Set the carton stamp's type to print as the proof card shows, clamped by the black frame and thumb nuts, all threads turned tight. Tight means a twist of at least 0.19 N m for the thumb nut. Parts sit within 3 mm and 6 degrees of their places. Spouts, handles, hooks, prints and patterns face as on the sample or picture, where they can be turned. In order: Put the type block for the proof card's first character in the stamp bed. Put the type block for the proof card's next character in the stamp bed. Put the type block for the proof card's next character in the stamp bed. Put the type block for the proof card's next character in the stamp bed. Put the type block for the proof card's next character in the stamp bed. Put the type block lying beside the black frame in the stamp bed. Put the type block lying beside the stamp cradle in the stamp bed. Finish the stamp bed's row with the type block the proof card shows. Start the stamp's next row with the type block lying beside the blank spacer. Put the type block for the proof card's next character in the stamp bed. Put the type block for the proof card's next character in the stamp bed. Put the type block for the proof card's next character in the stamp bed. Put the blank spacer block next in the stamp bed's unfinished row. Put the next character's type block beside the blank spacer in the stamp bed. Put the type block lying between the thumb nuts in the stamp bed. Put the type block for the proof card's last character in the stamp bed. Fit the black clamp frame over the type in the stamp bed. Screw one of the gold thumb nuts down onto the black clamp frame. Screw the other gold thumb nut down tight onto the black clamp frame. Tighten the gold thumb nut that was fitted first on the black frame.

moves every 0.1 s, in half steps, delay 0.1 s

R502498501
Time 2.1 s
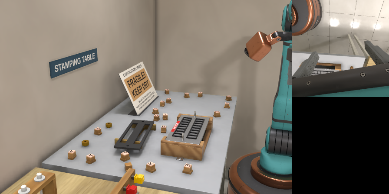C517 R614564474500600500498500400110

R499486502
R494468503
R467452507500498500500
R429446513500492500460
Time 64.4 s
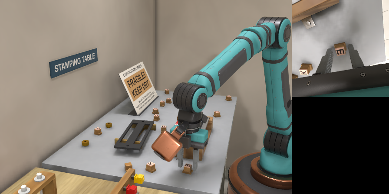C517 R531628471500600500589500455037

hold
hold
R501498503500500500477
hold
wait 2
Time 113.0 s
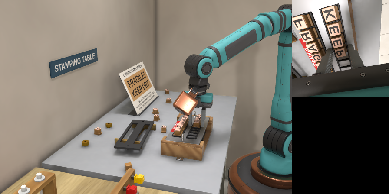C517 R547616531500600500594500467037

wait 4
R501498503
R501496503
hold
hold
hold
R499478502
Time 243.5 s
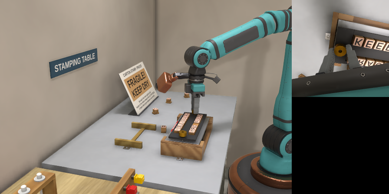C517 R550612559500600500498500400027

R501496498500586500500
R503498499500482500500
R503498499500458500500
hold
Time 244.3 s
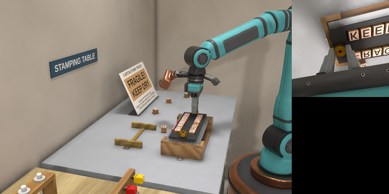C517 R550612559500600500468500405026

R502498501500550500500
R502498501500550500500
hold
hold
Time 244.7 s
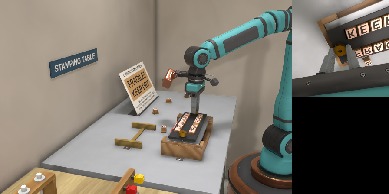C517 R550612559500600500452500412027

hold
hold
R500498500499504502510
R500498500499504502507
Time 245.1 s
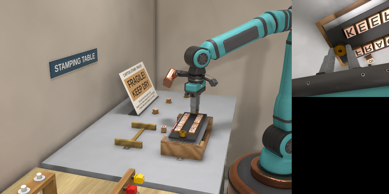C517 R550612559500600500448500415027

hold
R503484499
R501462498500500500500
R498440487500476500500
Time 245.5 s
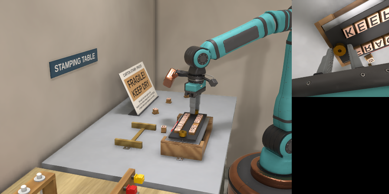C517 R550612559499600500446500416034

R490424472500440500500
R486430458500404500500
R481446446500382500500
R482468442500370500500
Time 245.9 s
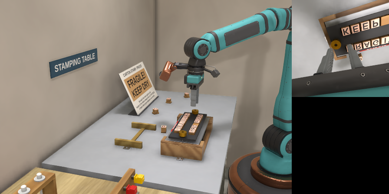C517 R549602556499600500470500405034

R480484441500366500500
R479492438500364500500
R477496437497364501500
R479498438497364501500
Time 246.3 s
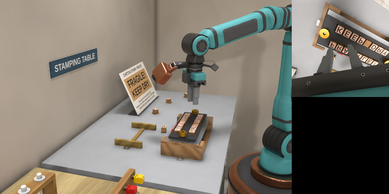C517 R545598546500600500543501410034

R479498438497364501500
R479498438500366500500
R479500438500366500500
R478500440500366500500
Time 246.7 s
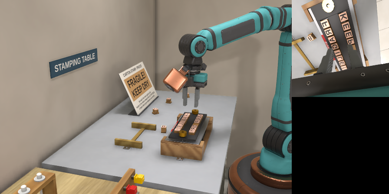C517 R541598535500600500594500466034

R478500440500364500500
R478502440500364500500
R479502438500364500500
R479504438498364499500
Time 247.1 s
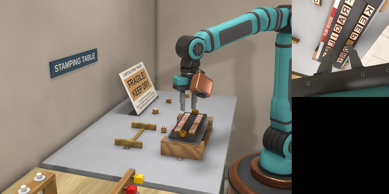C517 R538598525500600500591500541034

R479504438498364499500
R478506440500364500500
R479508438499366502500
R479514438499376502500
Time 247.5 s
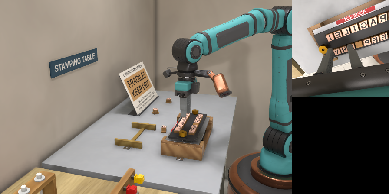C517 R534599515500600500536500593034

R477522437500392500500
R481528446500420500500
R487532461500454500500
R494524481500480500500
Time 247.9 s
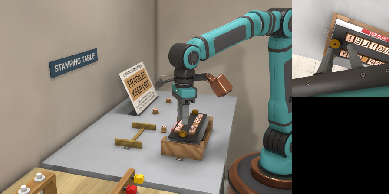C517 R530603504500600499473501596034

R499514493
hold
hold
hold
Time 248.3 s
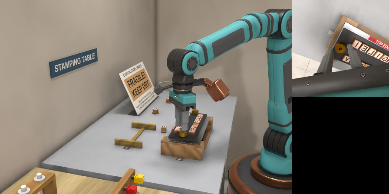C517 R529606502500600500465500594034

hold
R504506502
R504516502
R504522502
R504524502
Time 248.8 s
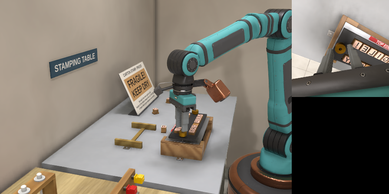C517 R529608502500600500465500594034

R504518502
R504514502499500502493
hold
R502502501500508500500
